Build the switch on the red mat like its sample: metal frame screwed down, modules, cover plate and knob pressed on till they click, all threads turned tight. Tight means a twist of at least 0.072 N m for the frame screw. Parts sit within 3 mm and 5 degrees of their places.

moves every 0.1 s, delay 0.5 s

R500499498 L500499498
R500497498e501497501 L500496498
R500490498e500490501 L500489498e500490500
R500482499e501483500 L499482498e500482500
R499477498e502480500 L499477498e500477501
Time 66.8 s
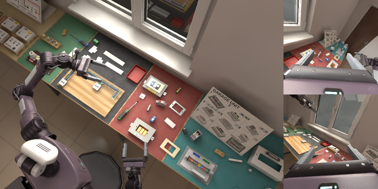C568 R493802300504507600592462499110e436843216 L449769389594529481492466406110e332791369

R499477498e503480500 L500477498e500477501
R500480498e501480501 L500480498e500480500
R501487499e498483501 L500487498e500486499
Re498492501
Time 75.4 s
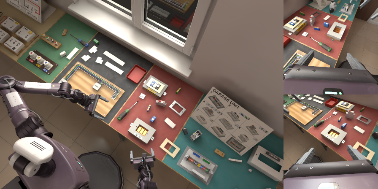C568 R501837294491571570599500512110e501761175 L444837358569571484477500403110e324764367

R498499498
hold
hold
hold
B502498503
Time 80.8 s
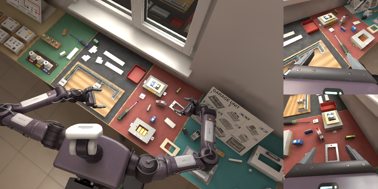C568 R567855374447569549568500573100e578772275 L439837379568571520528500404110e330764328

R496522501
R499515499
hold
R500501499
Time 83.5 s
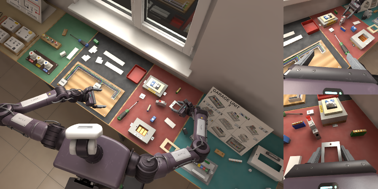C568 R562874379447569549567500574065e572782285 L439837379568571520528500404110e330764328

R490451492
R475461483500498500500
R462475475500497500500
R456485470500497501500
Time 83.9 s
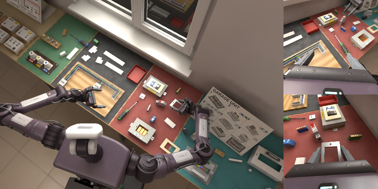C568 R562862379447570549567499574065e576776280 L439837379568571520528500404110e330764328

R454489469500497501500
R453493469500497501500
R453497469500497500500
R454503469500497500500
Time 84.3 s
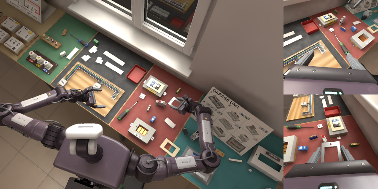C568 R554847374447570547566499575065e579770272 L439837379568571520528500404110e330764328

R454508468500497501500
R455512469500497501500
R456515470500497500500
R457517470500497500500
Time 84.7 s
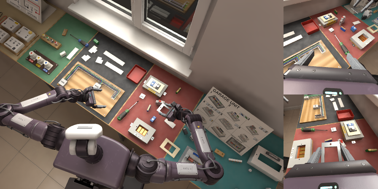C568 R531843359444570545562499578065e580766257 L439837379568571520528500404110e330764328

R459520471500497500500e499509506
R469524478e499511510
R480526486
R490523492500499500500
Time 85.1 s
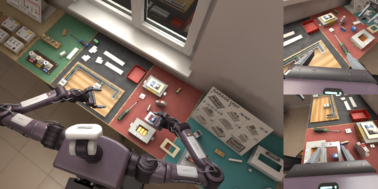C568 R514847347442570543559500581065e579766254 L439837379568571520528500404110e330764328

R497517497
R500508499
hold
R500499499
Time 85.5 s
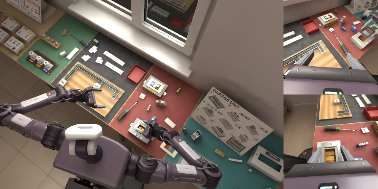C568 R498857337441570541557500582065e579770256 L439837379568571520528500404110e330764328

hold
hold
hold
hold
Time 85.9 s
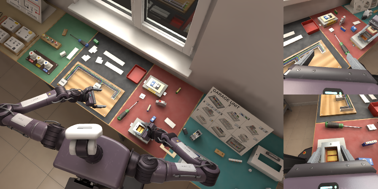C568 R497863336441570540556500583065e578774258 L439837379568571520528500404110e330764328

R501500500
hold
hold
hold
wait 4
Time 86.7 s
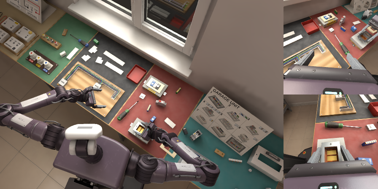C568 R497863336441570540556500583065e578774258 L439837379568571520528500404110e330764328

hold
R500500499
R500502499
R500505499
R500505499
R500505499501501500500
R500505499
R500505499500500500500
R500503498
R500499499
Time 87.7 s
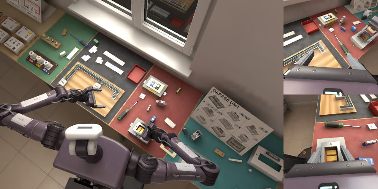C568 R497865336441570540556500583065e578775259 L439837379568571520528500404110e330764328

hold
R500499499
hold
hold
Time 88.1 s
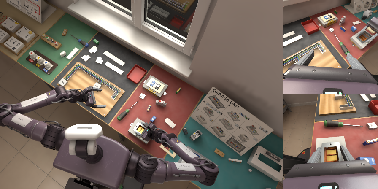C568 R497866336441569541557500582065e578775259 L439837379568571520528500404110e330764328

hold
R500500499500500500520
hold
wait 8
R499497498
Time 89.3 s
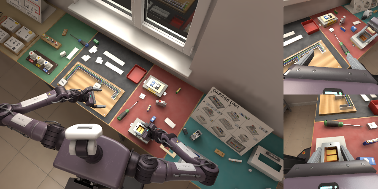C568 R497866336441569541557500583065e578775259 L439837379568571520528500404110e330764328

R500491499
R501482500
R502474500500501500500
R507468504500503500500
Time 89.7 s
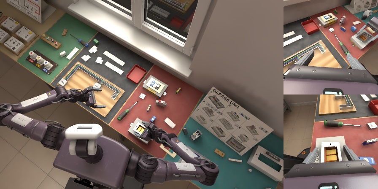C568 R497866336441569541556500583085e578775259 L439837379568571520528500404110e330764328

R519466511500507500500
R529468517500511500500
R534473520499514500500
R536477520499514500500
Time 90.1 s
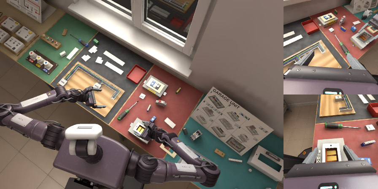C568 R497861336441570541557500582085e578773258 L439837379568571520528500404110e330764328

R531480518500512500500
R525485514500510500500
R518489509500507499500
R511493505500504499500
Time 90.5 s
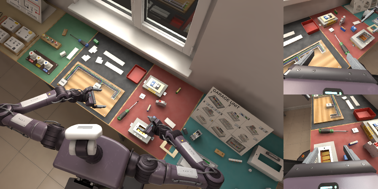C568 R509845343448570549569500572085e579764250 L439837379568571520528500404110e330764328

R504497502500502500500
hold
hold
hold
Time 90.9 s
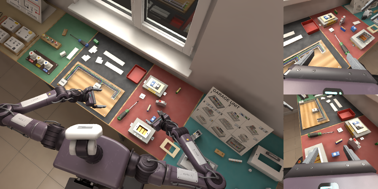C568 R520839349456570556579500562085e579761247 L439837379568571520528500404110e330764328

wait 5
B501503500
B502509500
B504515500
B506519500
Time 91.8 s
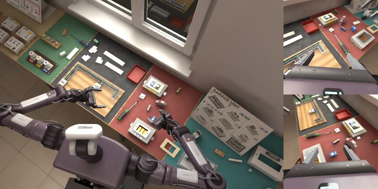C568 R521838350458570557580500559085e579760246 L439837379568571520528500404110e330764328

B507524500
B508529499
B509534499
B511538500
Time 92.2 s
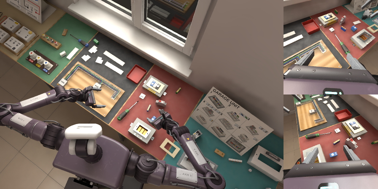C568 R520838351457570557580500559085e577760247 L438837380568571520528501404110e329764329

B512543500
B513547499
B514550499
B515553500
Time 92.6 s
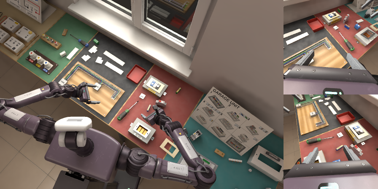C568 R508838360458570557580500559085e565760255 L426837388568571520528500404110e317764338

B515557500
B516560499
R498499499 B517562499
B518563499
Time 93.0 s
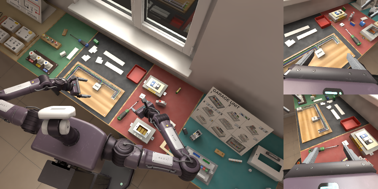C568 R491838372458570557581500559085e547760267 L408837400568571520528500404110e299764350

B518565499
B519566499
B519567499
B519567499
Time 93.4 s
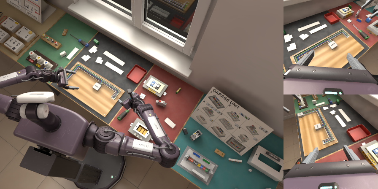C568 R471838384458570557581500559085e531760278 L389837413568571520527500404110e283764361

B518568499
B518567500
B518566500
B518564499
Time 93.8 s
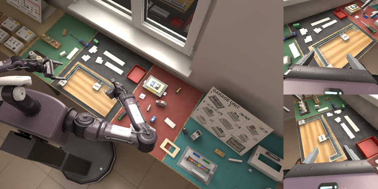C568 R447838402458570557581500559085e506760295 L364837431568571519527500404110e258764379

B518563499
B517561499
B516558499
B516555499
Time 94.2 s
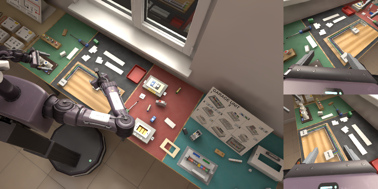C568 R418838421458571557581500559085e474760317 L336837451568571519527500404110e226764401

B515552500
B513549500
B512545499
B511541499
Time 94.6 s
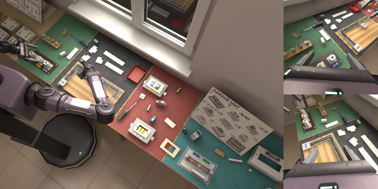C568 R397838436458571557581500558085e456760329 L315837465568571519527500404110e209764413

B510537500
B509532500
B508527499
B506522499
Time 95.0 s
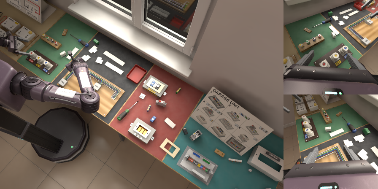C568 R376838451459571557581500558085e432760345 L294837480568571519526500404110e185764431

B505517500
B503512500
B502507500
hold
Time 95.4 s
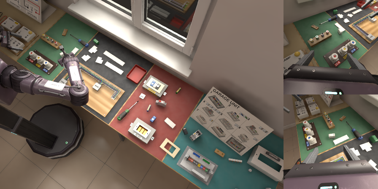C568 R365838458459571558581500558085e422760352 L283837488568571519526500404110e175764438

hold
R499501507500501500500
R497503516501502500497
R494504527501503500500
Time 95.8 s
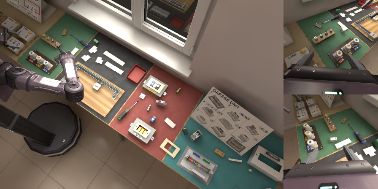C568 R359838462459571558581500558085e415760357 L277837492568571519526500404110e168764443

R492506535501504500500
R490508543501506501500
R490509547501507501496
R490509549501506500500
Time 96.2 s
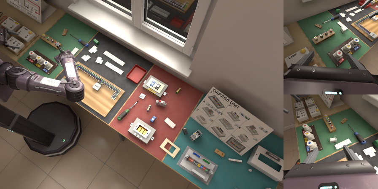C568 R359838465459570558582500557085e415761359 L277837492568571519526500404110e168764443

R489510550502506500500
R489511550502507500500
R490512549501507500500e482516546
R490512549501506500500
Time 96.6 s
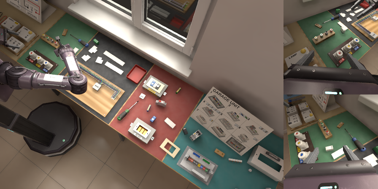C568 R355842482463569562586501551078e416770373 L277837492568571519526500404110e168764443

R490512550502506500497
R491513548502507501500
R492512546501507501500
R493511540501505500500
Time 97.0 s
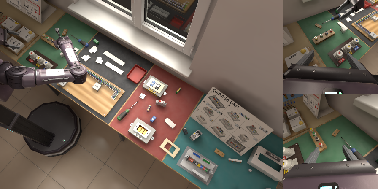C568 R351847505469568566590500543078e411780392 L277837492568571519526500404110e168764443

R494509532501504500500
R496506521501503500500
R499502512501502500500
R500500505
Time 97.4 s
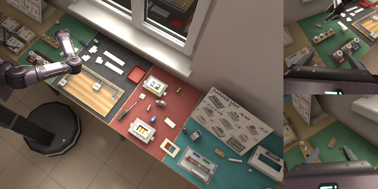C568 R346853530475567570594501533075e397787415 L277837492568571519526500404110e167764443

R501500502
hold
R501500500500501500500
hold
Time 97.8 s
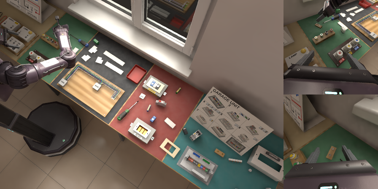C568 R343856540478566572596500529075e389789423 L277837492568571519526500404110e167764443

hold
hold
hold
hold
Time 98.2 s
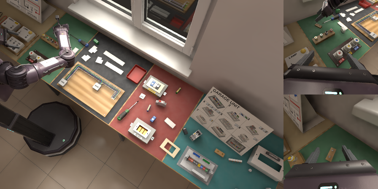C568 R343857542479566572596500528075e388789424 L277837492568571519526500404110e167764443

R501499498
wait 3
R500504501501500500480
R500510505501500500460
R500515507500500500460
R500517508500499500460
R501516505500500500460
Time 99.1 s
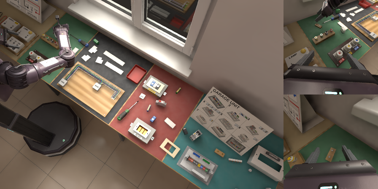C568 R344857542479566572596500528075e388789424 L277837492568571519526500404110e167764443

R501511501500500500469
R500505498
hold
hold
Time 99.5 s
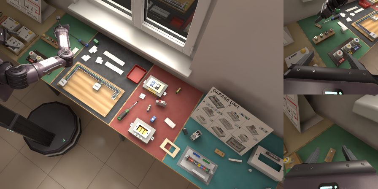C568 R343862545479566572596500528062e383791427 L277837492568571519526500404110e167764443

R501499499
hold
hold
hold
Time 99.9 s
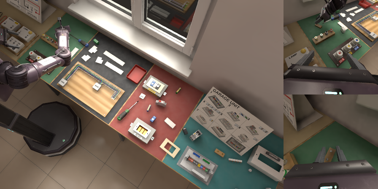C568 R343867546479566572596500528031e380793428 L277837492568571519526500404110e167764443

hold
hold
hold
hold
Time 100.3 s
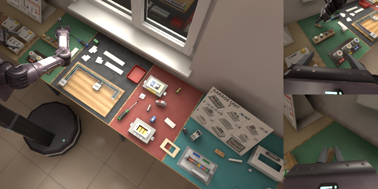C568 R343867546479566572596500528024e380793428 L277837492568571519526500404110e167764443

hold
R500504500
R499509502501501500500
R498511501
R500510500
R500506499
R501501498
hold
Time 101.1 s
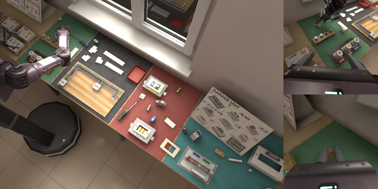C568 R343869547479565573596500528024e378793429 L277837492568571519526500404110e167764443

hold
R500499499500500500496
hold
hold
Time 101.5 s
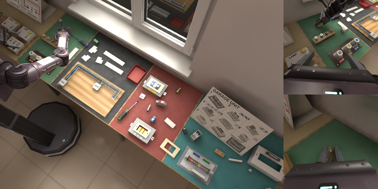C568 R343872547479565573596500527024e376795429 L277837492568571519526500404110e167764443

hold
hold
R501499498500500500496
hold
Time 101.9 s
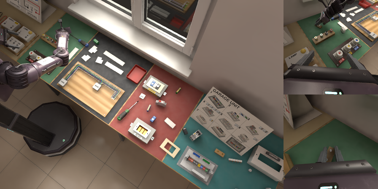C568 R343872547479565573596500527024e376795429 L277837492568571519526500404110e167764443

R500498498500500500496
hold
R501499499500500500497
hold
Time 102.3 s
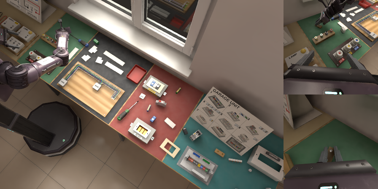C568 R343872547479565573596500527016e376795429 L277837492568571519526500404110e167764443

R501499498500500500497
hold
hold
R500498499
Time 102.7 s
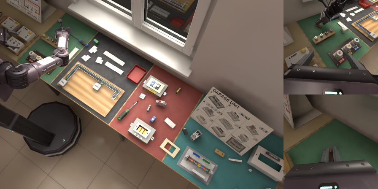C568 R343872547479565573596500527008e376795429 L277837492568571519526500404110e167764443

R500491499
R500484499
R501484498
R501487498
R501491499
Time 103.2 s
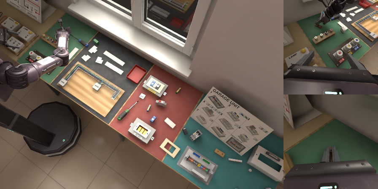C568 R343872547479566573596500527008e376794429 L277837492568571519526500404110e167764443

R500494499
hold
R501498498
hold
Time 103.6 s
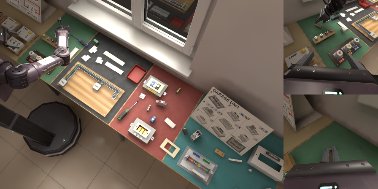C568 R343867547479566573596500527008e379793429 L277837492568571519526500404110e167764443

hold
R500499499
hold
R500497499 L501499499500500500491
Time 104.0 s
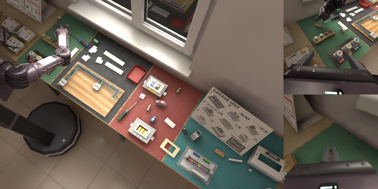C568 R343864547479566573596500527008e380792429 L277837492568571519526500404110e167764443

R500491498 L507501503500498500500
R501483496 L514502508501496500473
R503475488501499500500 L522504514501493499500
R505472478500498500500 L530507519501491499460
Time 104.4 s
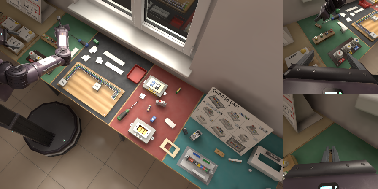C568 R343864547479566573596500527008e380792429 L277837492568571519526500404110e167764443

R508477464500496500500 L537508523501489499465
R509483453500494500500 L542508526501487499460
R510487447500494501500 L543509527501487499500
R509488446500494501500 L543510528501487499477
